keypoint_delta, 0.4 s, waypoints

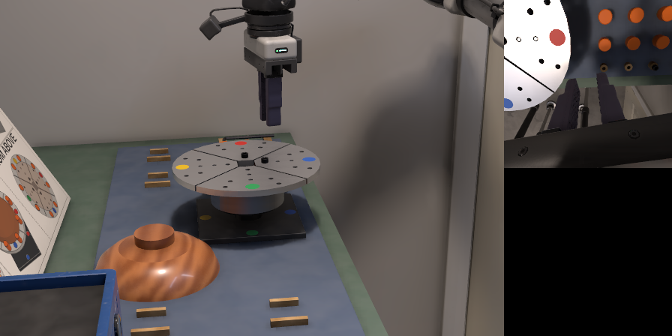R 18 320 1088, -1 100 -1, -28 1 96, 22. Camera 446, -1 35 94, 100 3 0

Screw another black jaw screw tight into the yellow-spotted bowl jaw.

R507505572524500520478499486
